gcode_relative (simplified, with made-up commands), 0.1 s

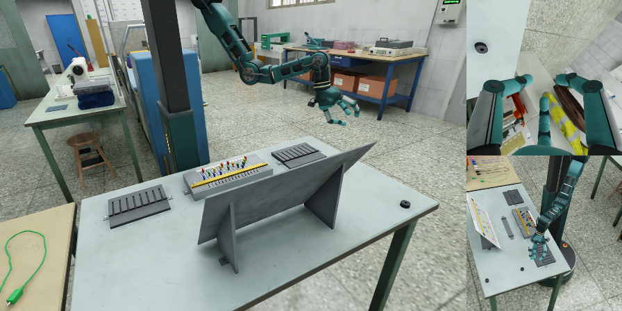R 459 -427 1015, 65 -36 -67, 70 -7 71, 46, tips 0 -31 152, 27 16 152, -27 16 153. Base. Camera -317 -1090 1375, 34 81 -48, 91 -42 -6

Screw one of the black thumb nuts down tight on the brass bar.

G91 G1 X2.8 Y-1.6 Z-1.2 A-2.5 B3.3 C8.1 S46.3
